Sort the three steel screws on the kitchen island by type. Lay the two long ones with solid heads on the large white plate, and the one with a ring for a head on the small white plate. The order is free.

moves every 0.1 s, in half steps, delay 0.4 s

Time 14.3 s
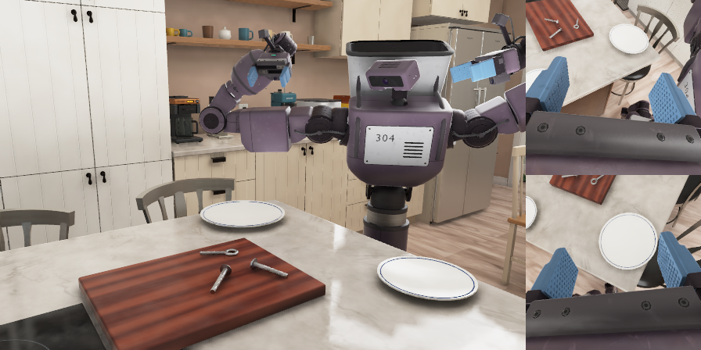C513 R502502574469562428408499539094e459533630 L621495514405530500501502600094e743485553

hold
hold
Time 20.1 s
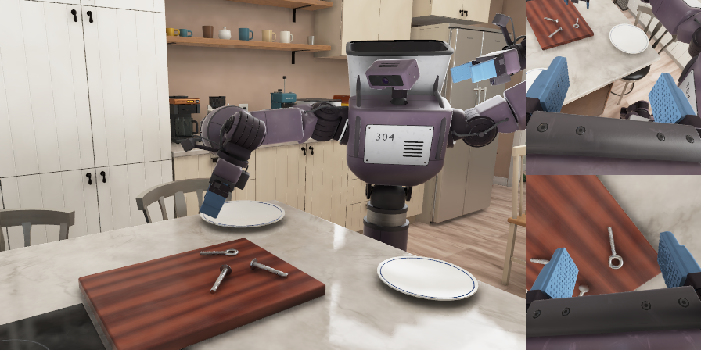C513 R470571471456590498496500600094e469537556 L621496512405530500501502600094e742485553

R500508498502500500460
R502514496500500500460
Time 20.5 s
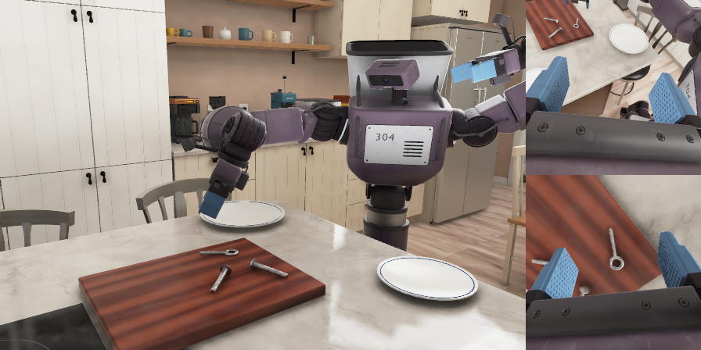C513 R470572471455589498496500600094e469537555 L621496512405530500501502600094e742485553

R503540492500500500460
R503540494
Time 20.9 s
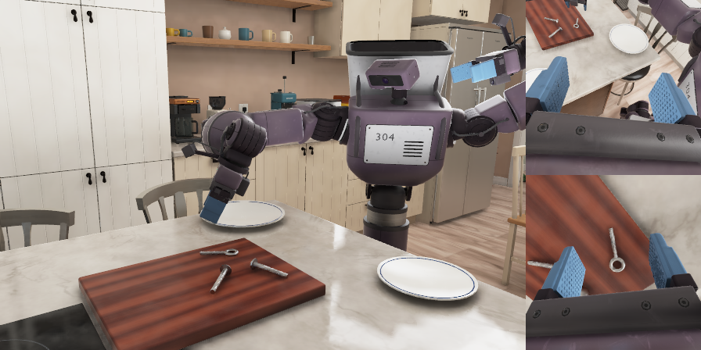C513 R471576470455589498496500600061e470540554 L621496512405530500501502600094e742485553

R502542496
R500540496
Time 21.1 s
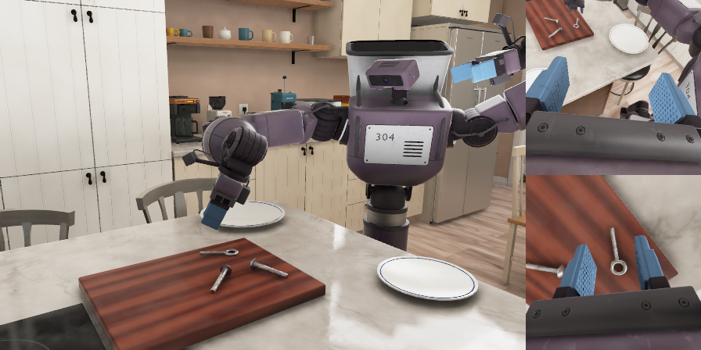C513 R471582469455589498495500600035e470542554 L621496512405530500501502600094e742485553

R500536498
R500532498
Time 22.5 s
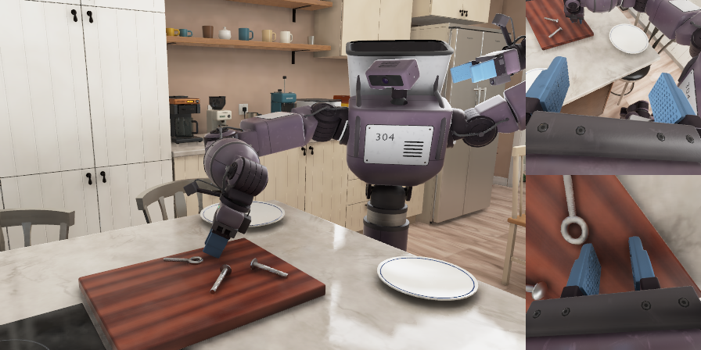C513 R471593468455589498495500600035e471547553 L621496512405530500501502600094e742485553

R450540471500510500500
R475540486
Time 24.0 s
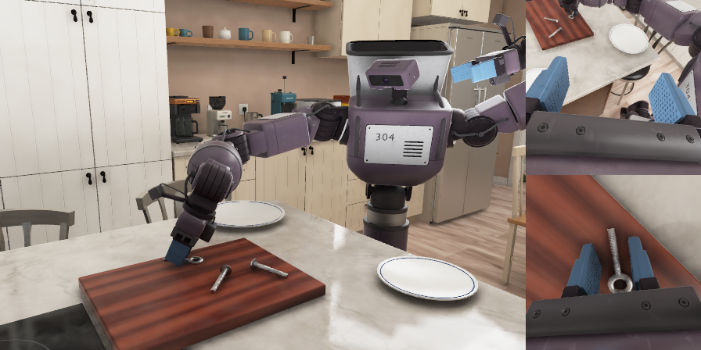C513 R453595459455589504508500600020e478548544 L621496512405530500501502600094e742485553

hold
hold
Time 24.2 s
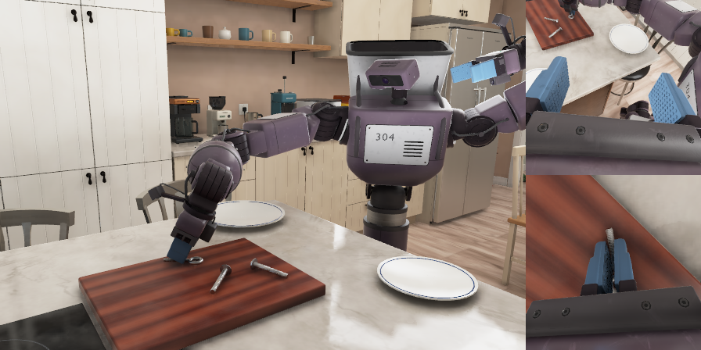C513 R453595459455589504508500600006e478548544 L621496512405530500501502600094e742485553

hold
R500492500
R504480500
R516458500
R534440497
R559432493500496500500e501468494
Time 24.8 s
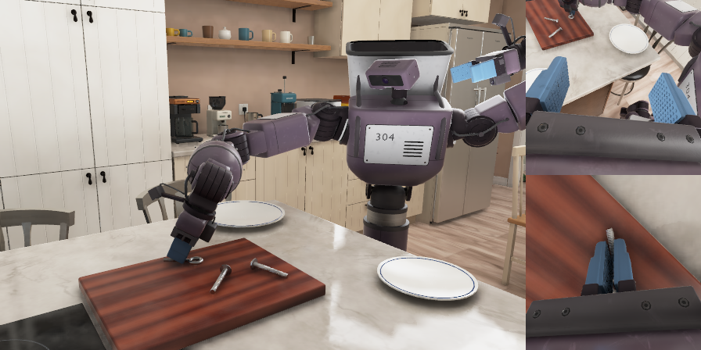C513 R453595459455589504508500600006e478548544 L621496512405530500501502600094e742485553

R581440492500488500500e503472492
R589452490500476500500
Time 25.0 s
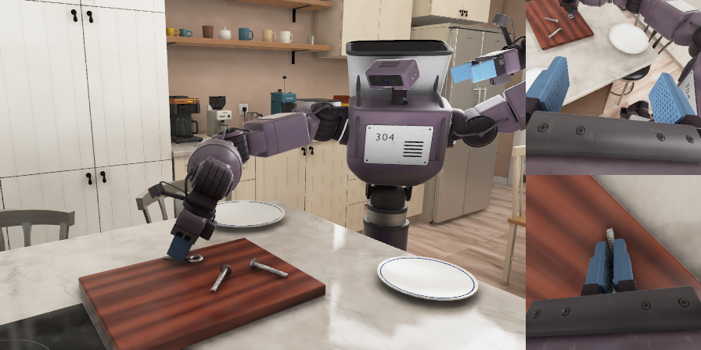C513 R454592459455589504508500600006e478546544 L621496512405530500501502600094e742485553

R589464488500466500500
R589472488500462500500
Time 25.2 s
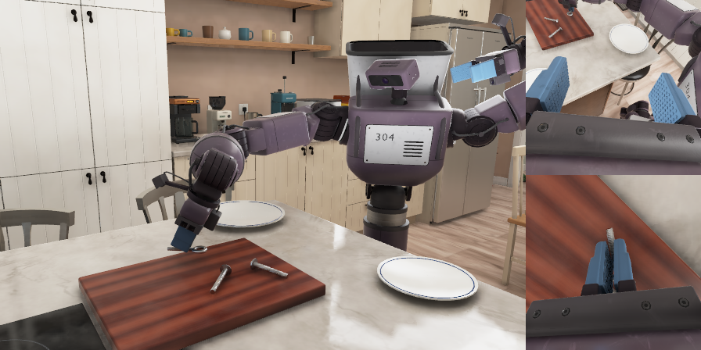C513 R461583458455589503507500600006e478543543 L621496512405530500501502600094e742485553

R591478488500462500500
R594482487500462500500
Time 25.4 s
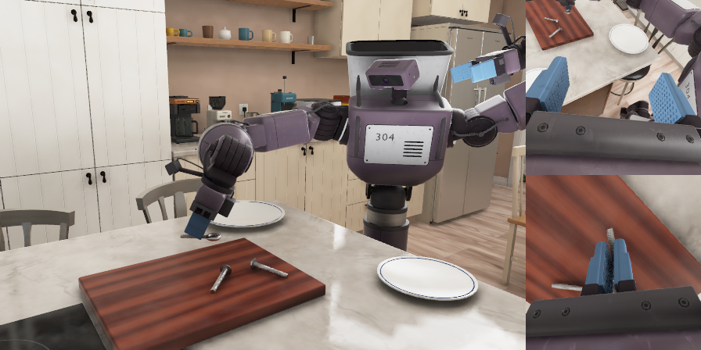C513 R468579458455589500501500600006e478541543 L621496512405530500501502600094e742485553

R594486487500462500500
R594490487500462500500
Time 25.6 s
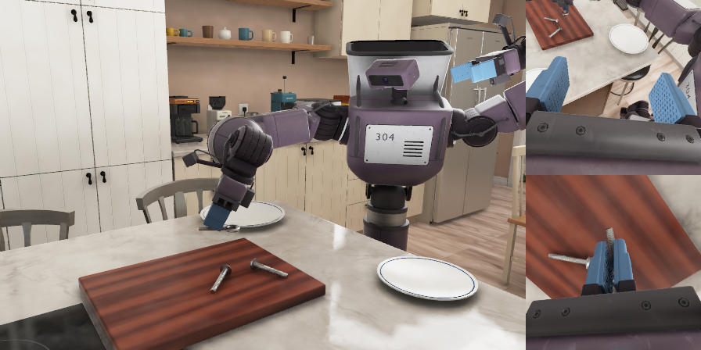C513 R478575456455589494488500599006e478540542 L621496512405530500501502600094e742485553

R594492487500462500500
R593494489500462500500
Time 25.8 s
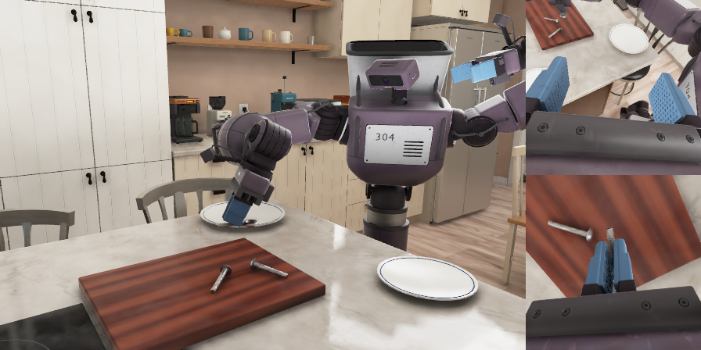C513 R491572454457589486470500595006e480540540 L621496512405530500501502600094e742485553

R593496489500462500500
R596498487500462500500
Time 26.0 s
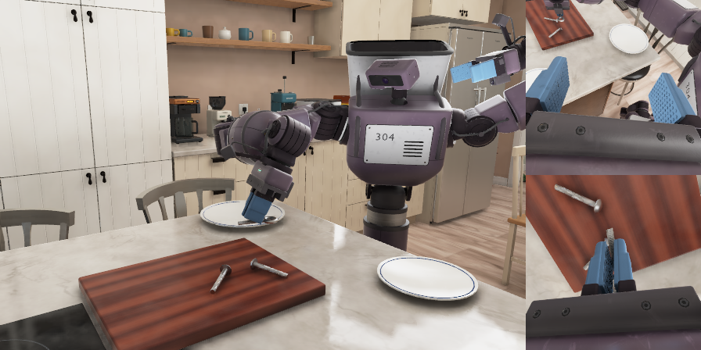C513 R501571452459589480457500590006e482540538 L621496512405530500501502600094e742485553

R596500487500462500500e531498473
R595504489500462500500
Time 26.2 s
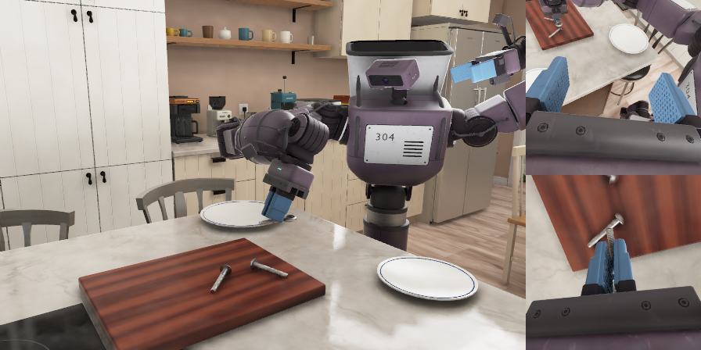C513 R509571451462589476447500585006e484540536 L621496512405530500501502600094e742485553

R595504489498460500500
R595508489500460500500
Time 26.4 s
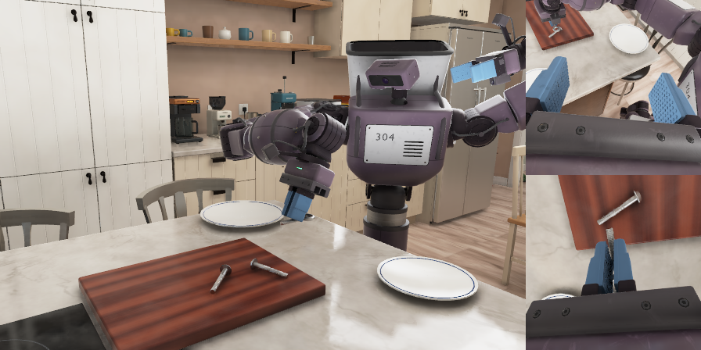C513 R522570449467589470433500574006e487541533 L621496512405530500501502600094e742485553

R596510487500462500500
R596512487500462500500
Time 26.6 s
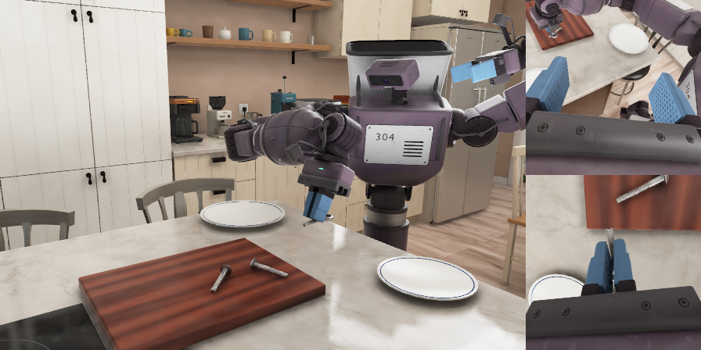C513 R530571448470589466425500566006e491540530 L621496512405530500501502600094e742485553

R593514489500462500500
R593518489500462500500
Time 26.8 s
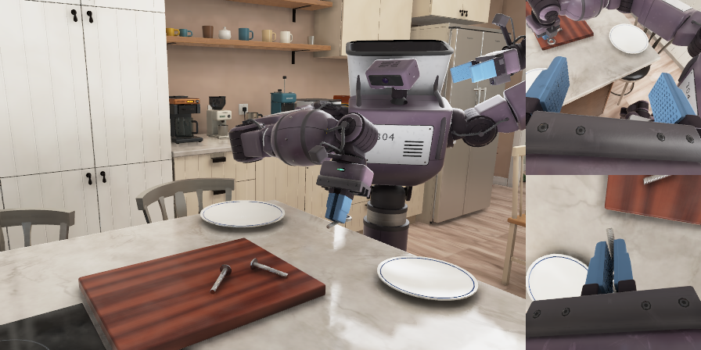C513 R540571447475589462416500554006e495541527 L621496512405530500501502600094e742485553

R591522490498464500500
R581522492498472500500
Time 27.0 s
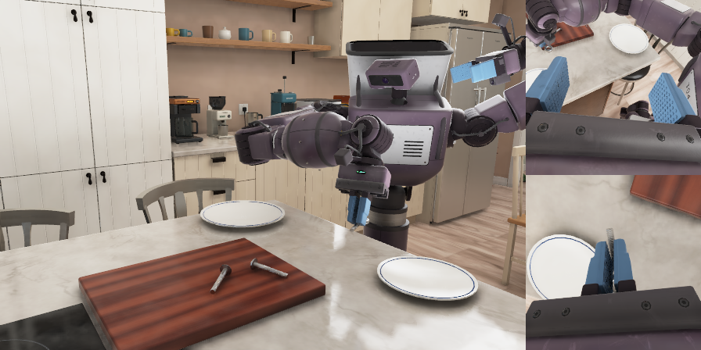C513 R551573446481589459409500541006e500542523 L621496512405530500501502600094e742485553

R567522492500482498500
R547518494500490498500
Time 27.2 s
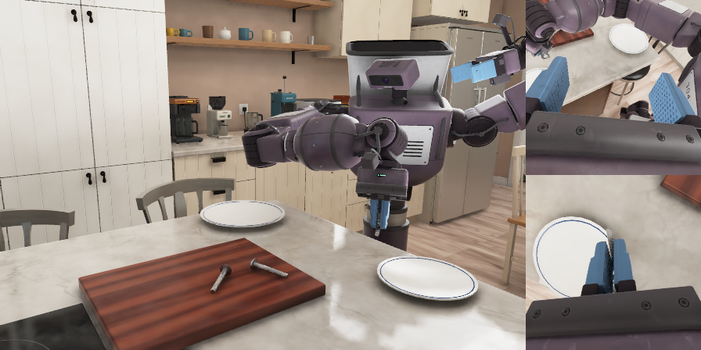C513 R561574444487589457404499528006e505544520 L621496512405530500501502600094e742485553

R528514497
R512506499
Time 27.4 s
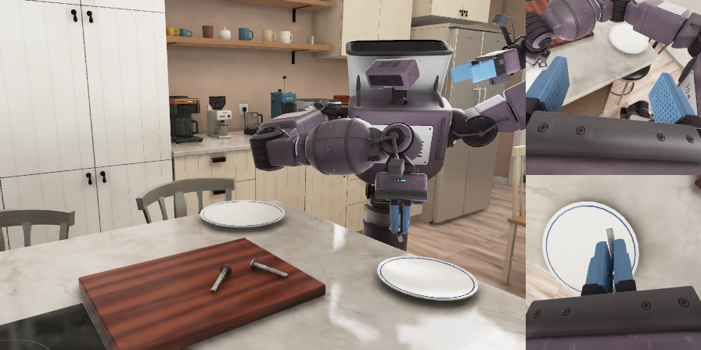C513 R573577443494589455401500513006e509545518 L621496512405530500501502600094e742485553

hold
R500500500
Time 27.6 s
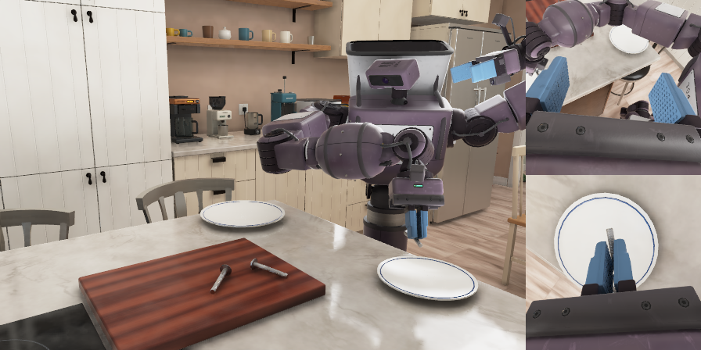C513 R579580442496589455400500509006e513546517 L621496512405530500501502600094e742485553

hold
R500504500
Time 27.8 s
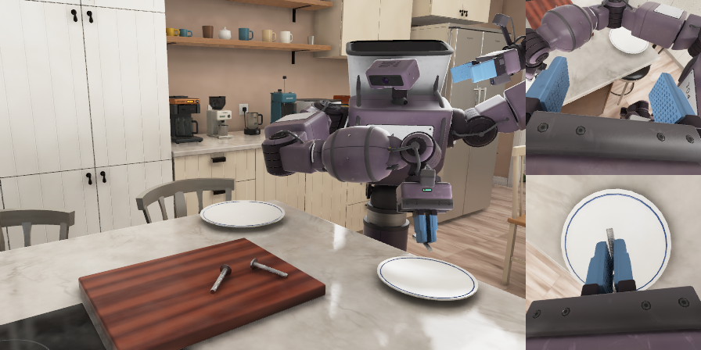C513 R580580442496589455400500508006e514547516 L621496512405530500501502600094e742485553

R500518500
R502538498
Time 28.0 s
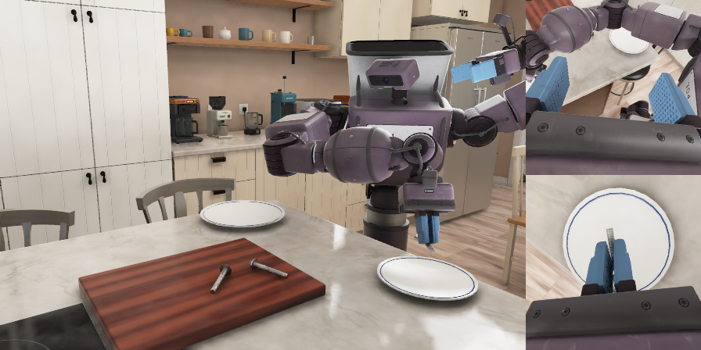C513 R580580442496589455400500508006e514547516 L621496512405530500501502600094e742485553

R504562498
R504576498
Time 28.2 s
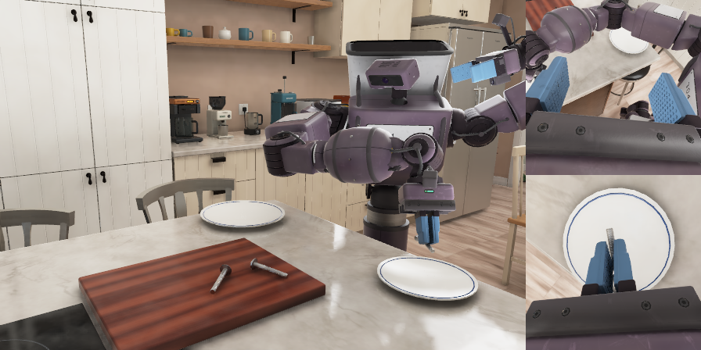C513 R580581442496589455400500509006e514547516 L621496512405530500501502600094e742485553

R502566498
R500542498
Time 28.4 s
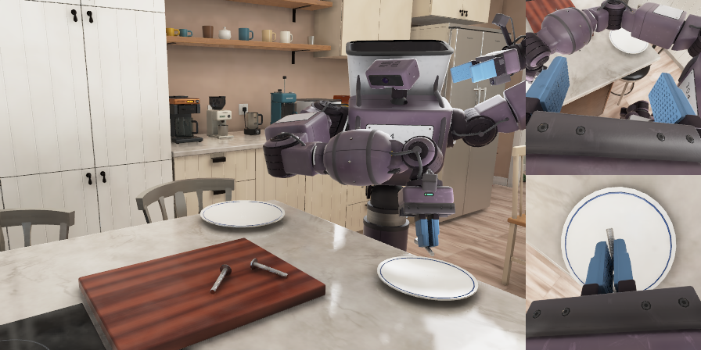C513 R581586442496589455400500508006e515549516 L621496512405530500501502600094e742485553

R502524500
R502512502500500500530
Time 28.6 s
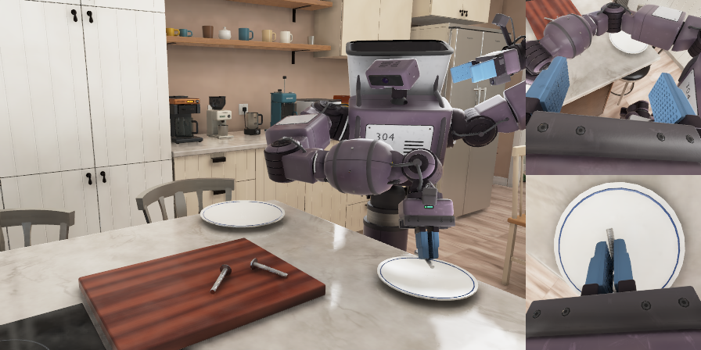C513 R581595442496589455400500508006e516553517 L621496512405530500501502600094e742485553

R500504500
hold
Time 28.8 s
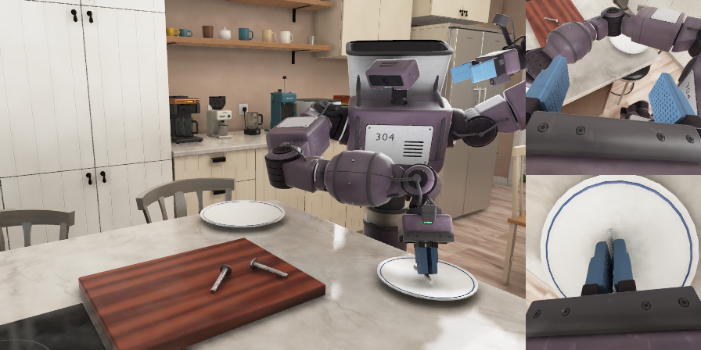C513 R581598442496589455400500508006e516556517 L621496512405530500501502600094e742485553

hold
hold
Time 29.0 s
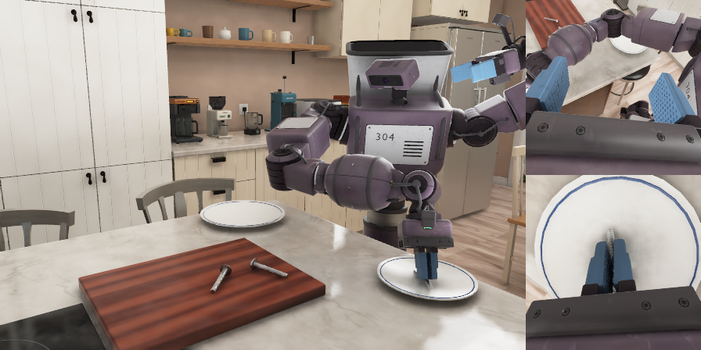C513 R581599442497589455400500508006e516556518 L621496512405530500501502600094e742485553

hold
hold
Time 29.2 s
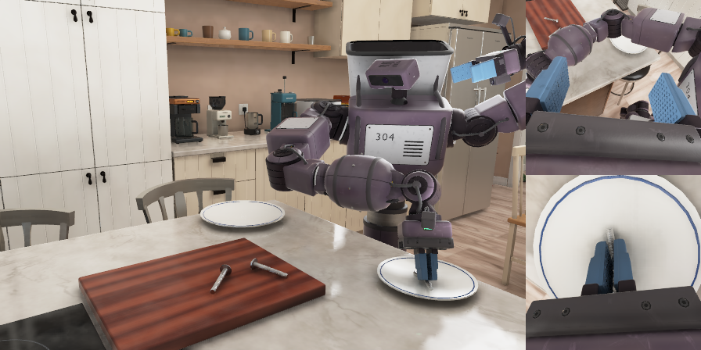C513 R581600442496589455400500508006e516557518 L621496512405530500501502600094e742485553

hold
hold
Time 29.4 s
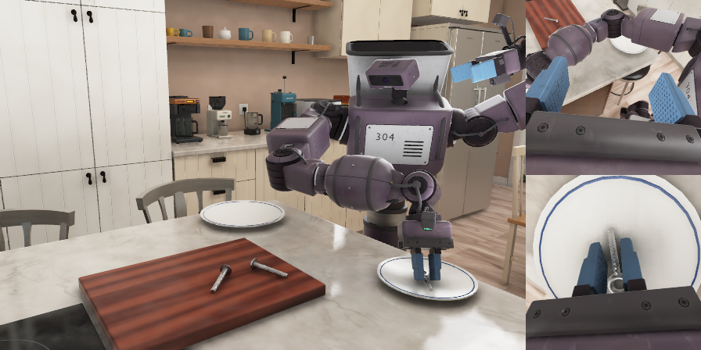C513 R581600442496589455400500508036e516557518 L621496512405530500501502600094e742485553

hold
R498494500
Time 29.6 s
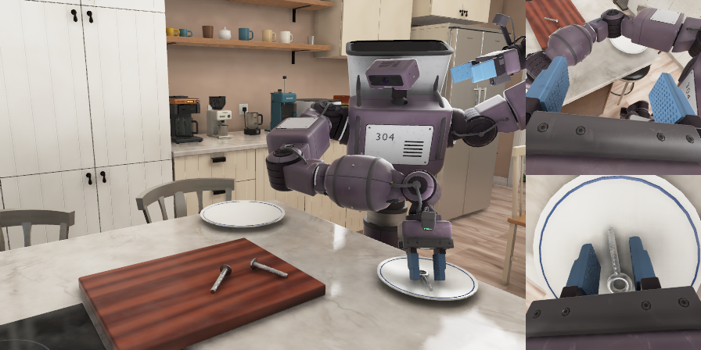C513 R581599442497589455400500508036e516557518 L621496512405530500501502600094e742485553

R496482500
R488458501
R474438500
R448430497
R424434493500502500500
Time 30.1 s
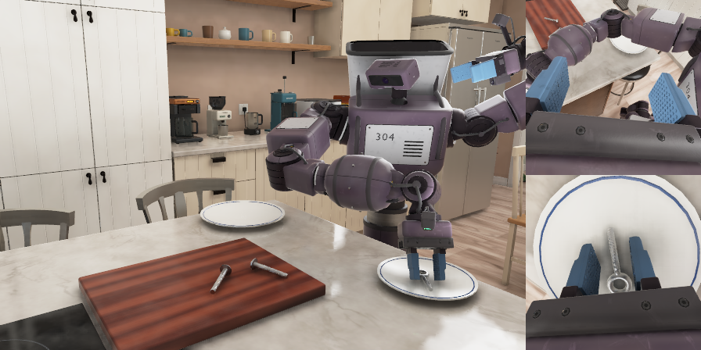C513 R581598442496589455400500508036e516556517 L621496512405530500501502600094e742485553

R408446491500504500500
R402456491500504500500
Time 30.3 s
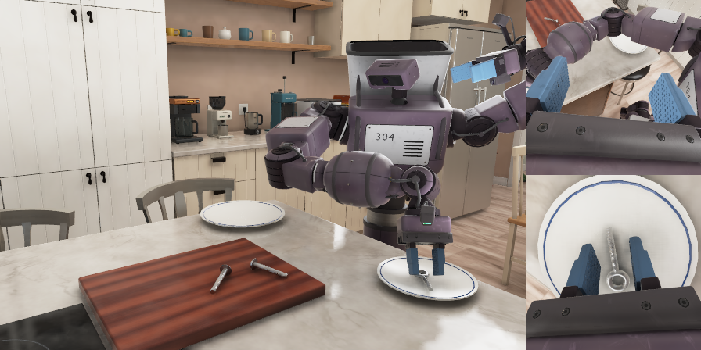C513 R579593442496589455400500508036e513552518 L621496512405530500501502600094e742485553

R398466490500506500500
R396472490500506500500
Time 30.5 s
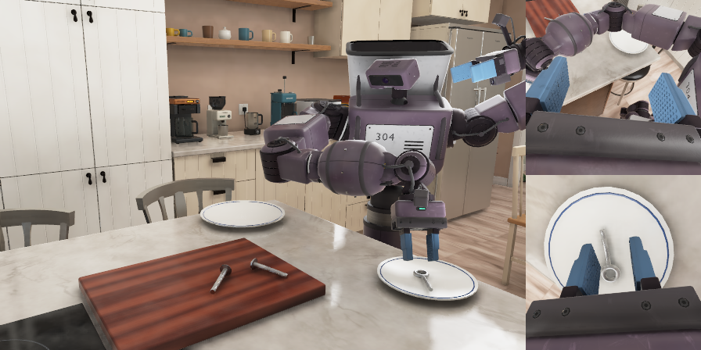C513 R573586441496589455400500509036e508548519 L621496512405530500501502600094e742485553

R394482490502506500500 L500500500
R393486488500506500500
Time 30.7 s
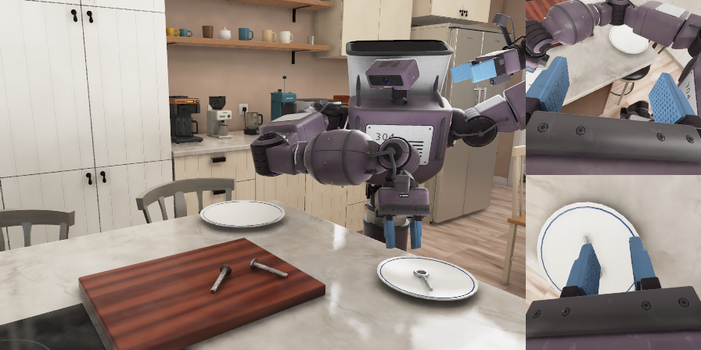C513 R560579440495589455401500511036e502546523 L621496512405530500501502600094e742485553

R393492488500504500500
R392494490500504500500e463486531
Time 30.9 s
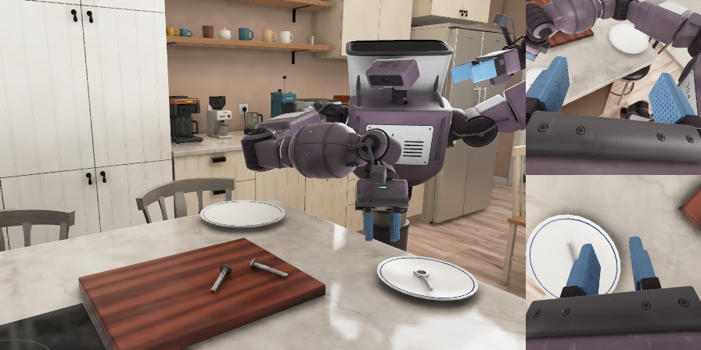C513 R551576439495589455401500513036e496544526 L621496512405530500501502600094e742485553

R394498490500506500500e467486529
R394502490500506500500
